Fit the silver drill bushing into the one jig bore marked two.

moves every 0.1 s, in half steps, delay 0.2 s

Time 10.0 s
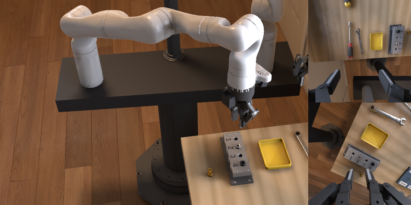C545 R542778506500600500555500417029e486724554 L598756517500600500400500498086e558668585

hold
hold
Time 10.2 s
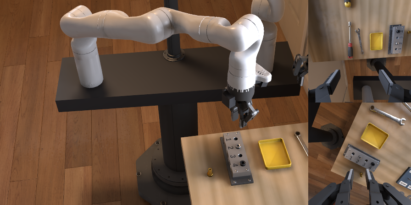C545 R542778506500600500555500417029e486724554 L598756517500600500400500498086e558668585

done
